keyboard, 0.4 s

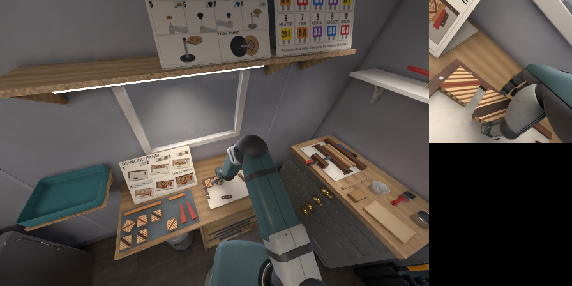R 31 867 521, 2 100 -5, -27 6 96, 33, tips 15 13 124, 15 78 125, 6 45 63. Base. Camera 942, 0 70 71, 100 0 0

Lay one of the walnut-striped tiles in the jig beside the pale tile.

> d2 f22 w2 e1 x15
